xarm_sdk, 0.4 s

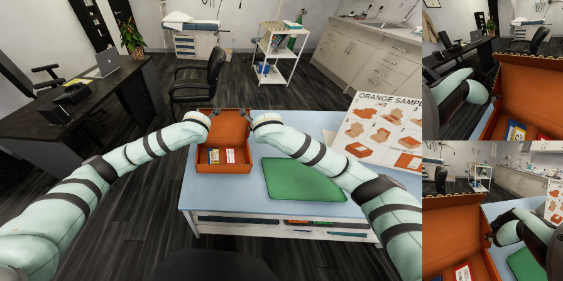R 585 -115 184, 43 39 -81, 68 -73 1, 1, tips 15 36 103, 18 54 105, 4 46 106. L 575 84 185, 47 -35 -81, -60 -80 0, 7, tips 13 -37 103, 18 -62 105, 3 -52 106. Base. Head 4 40. Camera 151 6 576, 67 6 -74, 8 -100 -1
right.set_servo_cartesian([585.2, -114.8, 184.1, 179.5, -35.7, 43.3])
right.set_gripper_position(15)
right.move_thumb(14.8, 36.0, 103.2)
right.move_index(17.6, 53.5, 104.6)
right.move_middle(4.3, 46.4, 105.6)
left.set_servo_cartesian([575.5, 83.9, 185.3, -179.7, -36.0, -37.0])
left.set_gripper_position(75)
left.move_thumb(13.4, -37.2, 103.2)
left.move_index(17.5, -62.2, 105.1)
left.move_middle(3.2, -51.7, 105.6)
base.move(0.0, 0.0, 0.0)
head.move(4.5, 39.6)

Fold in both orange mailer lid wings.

right.set_servo_cartesian([584.4, -113.1, 183.5, 179.7, -36.3, 43.1])
right.set_gripper_position(0)
right.move_thumb(14.8, 49.9, 96.6)
right.move_index(17.1, 45.0, 101.6)
right.move_middle(4.3, 36.4, 100.5)
left.set_servo_cartesian([573.9, 82.7, 184.6, -180.0, -36.1, -37.2])
left.set_gripper_position(0)
left.move_thumb(13.5, -46.4, 99.9)
left.move_index(17.4, -51.8, 103.2)
left.move_middle(3.5, -47.0, 103.4)
base.move(-0.2, 0.1, 0.0)
head.move(4.4, 39.6)
